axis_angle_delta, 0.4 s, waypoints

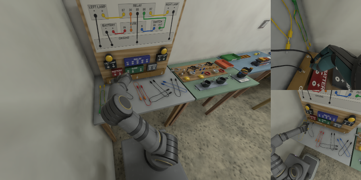R 614 145 128, 65 -19 -74, 27 96 0, 1, tips 13 29 104, 13 50 105, 6 37 56. Base. Head -15 48. Camera 16 139 669, 65 -17 -74, -26 -97 0

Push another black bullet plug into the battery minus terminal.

position: 5.1 0.0 1.0; rotation: 0.03 0.06 1.00 15.0; gripper: 0.0; thumb: 0.1 0.6 -0.2; index: 0.1 -0.6 -0.1; middle: 0.0 0.0 0.0
base: 0.0 0.0 0.0
head: 0.1 0.0
